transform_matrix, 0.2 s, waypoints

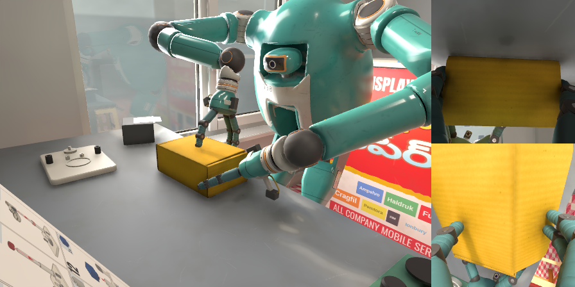R 421 -5 81, 33 8 -94, -94 -1 -34, 111, tips 0 -64 146, 12 65 146, -12 63 147. L 473 90 33, 1 -85 -53, 100 1 1, 126, tips 0 79 143, 12 -78 144, -12 -82 142. Base. Camera 941 559 344, -64 -70 -32, -74 68 0
right matrix: 0.039 -0.941 0.335 0.421 -0.996 -0.011 0.085 -0.005 -0.076 -0.337 -0.938 0.081; gripper: 0.111; thumb: 0.000 -0.064 0.146; index: 0.012 0.065 0.146; middle: -0.012 0.063 0.147
left matrix: 0.001 1.000 0.014 0.473 0.529 0.012 -0.848 0.090 -0.849 0.009 -0.529 0.033; gripper: 0.126; thumb: 0.000 0.079 0.143; index: 0.012 -0.078 0.144; middle: -0.012 -0.082 0.142
base: 0.000 0.000 0.000

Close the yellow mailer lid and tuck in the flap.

right matrix: 0.044 -0.921 0.388 0.424 -0.995 -0.008 0.095 -0.005 -0.085 -0.390 -0.917 0.076; gripper: 0.109; index: 0.012 0.062 0.147
left matrix: 0.000 1.000 0.016 0.473 0.530 0.014 -0.848 0.089 -0.848 0.009 -0.529 0.033; thumb: 0.000 0.063 0.149; index: 0.012 -0.067 0.148; middle: -0.012 -0.070 0.147
